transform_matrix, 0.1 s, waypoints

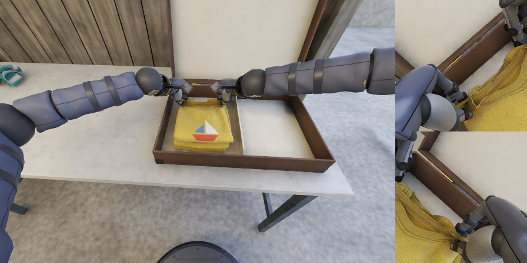R 645 -94 74, 18 13 -97, 96 19 21, 3, tips 16 35 124, 22 53 127, 7 54 128, -13 47 122, -28 49 109. L 648 57 73, 17 -15 -97, -93 30 -21, 2, tips 16 -35 125, 22 -52 126, 8 -52 127, -12 -48 122, -28 -49 109. Base. Head 0 49. Camera 128 0 485, 66 0 -75, 0 -100 0
right matrix: -0.211 0.960 0.183 0.645 0.973 0.189 0.132 -0.094 0.092 0.206 -0.974 0.074; gripper: 0.003; thumb: 0.016 0.035 0.124; index: 0.022 0.053 0.127; middle: 0.007 0.054 0.128; ring: -0.013 0.047 0.122; little: -0.028 0.049 0.109
left matrix: -0.319 -0.933 0.167 0.648 -0.943 0.296 -0.149 0.057 0.090 -0.205 -0.975 0.073; gripper: 0.002; thumb: 0.016 -0.035 0.125; index: 0.022 -0.052 0.126; middle: 0.008 -0.052 0.127; ring: -0.012 -0.048 0.122; little: -0.028 -0.049 0.109
base: 0.000 0.000 0.000
head: -0.001 0.850

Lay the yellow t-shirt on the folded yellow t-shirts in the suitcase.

right matrix: -0.210 0.960 0.185 0.649 0.973 0.188 0.131 -0.094 0.091 0.208 -0.974 0.073; gripper: 0.000; thumb: 0.020 0.071 0.106; index: 0.019 0.031 0.116; middle: 0.005 0.040 0.120; ring: -0.013 0.050 0.122; little: -0.029 0.052 0.110
left matrix: -0.317 -0.932 0.174 0.652 -0.944 0.294 -0.147 0.057 0.086 -0.210 -0.974 0.072; gripper: 0.000; thumb: 0.020 -0.072 0.107; index: 0.019 -0.030 0.115; middle: 0.005 -0.040 0.120; ring: -0.012 -0.051 0.122; little: -0.029 -0.052 0.109
base: 0.000 0.000 0.001
head: -0.010 0.848
